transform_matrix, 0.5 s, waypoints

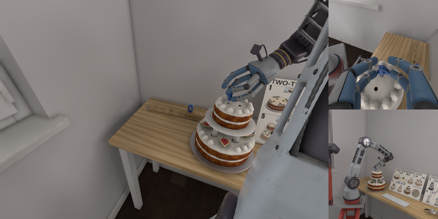R 626 -253 277, 32 68 -66, 92 -40 3, 21, tips 19 -19 146, 18 18 146, -18 22 147, -18 -23 147. Base. Head -26 34. Camera 323 152 507, 74 -36 -57, -43 -90 0
matrix: 0.249 0.915 0.317 0.626 0.616 -0.403 0.677 -0.253 0.747 0.027 -0.664 0.277; gripper: 0.021; thumb: 0.019 -0.019 0.146; index: 0.018 0.018 0.146; middle: -0.018 0.022 0.147; ring: -0.018 -0.023 0.147
base: 0.000 0.000 0.000
head: -0.449 0.602

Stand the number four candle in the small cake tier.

matrix: 0.223 0.937 0.267 0.626 0.656 -0.347 0.670 -0.252 0.721 0.026 -0.692 0.276; gripper: 0.023; index: 0.018 0.019 0.147; middle: -0.018 0.016 0.147; ring: -0.018 -0.015 0.146
